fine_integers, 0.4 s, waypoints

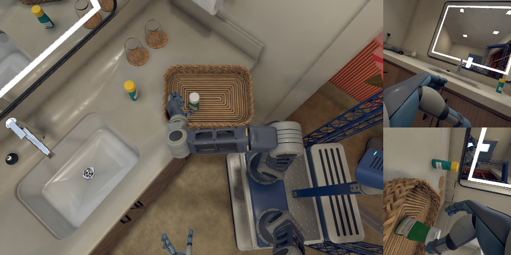R 564 -356 989, -53 -54 -66, 63 -77 11, 70, tips 13 -2 104, 20 81 106, 6 81 106, -8 34 55. L 624 109 878, 12 -97 -22, -96 -5 -27, 81, tips 13 10 103, 18 -89 104, 3 -89 105, -11 -90 102. Camera 567 10 1934, -2 -28 -96, -100 8 0
56444,-35588,98950,24323,8033,-10382,7042,1277,-215,10445,1958,8076,10558,587,8097,10570,-830,3373,5543,62360,10865,87824,13149,-15502,13513,8060,1259,1026,10332,1776,-8897,10428,332,-8946,10526,-1057,-9014,10208

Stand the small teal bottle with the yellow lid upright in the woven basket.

58140,-36571,98976,26930,5481,-5223,7067,1279,-246,10445,1951,8130,10553,585,8174,10567,-835,3368,5610,62365,10859,87823,13150,-15518,13515,8060,1259,1026,10333,1776,-8897,10428,332,-8946,10526,-1057,-9014,10208
